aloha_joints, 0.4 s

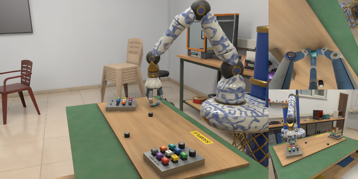R joints 12 24 -15 118 10 39 -145, 425 -166 27, 1 -1 -100, -37 93 -1, 20, tips 0 -17 147, 16 9 147, -16 9 147. Torso joints 494. Base. Camera 892 1092 462, -27 -93 -25, -96 28 -4
[0.202, 0.424, -0.263, 2.055, 0.168, 0.673, -2.526, 0.14, 0.000, -0.017, 0.147, 0.016, 0.009, 0.147, -0.016, 0.009, 0.147, 0.494, 0.000, 0.000, 0.000]

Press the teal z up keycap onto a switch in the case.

[0.200, 0.417, -0.265, 2.053, 0.164, 0.683, -2.523, 0.02, 0.000, -0.011, 0.144, 0.008, 0.005, 0.143, -0.008, 0.005, 0.143, 0.494, 0.000, 0.000, 0.000]
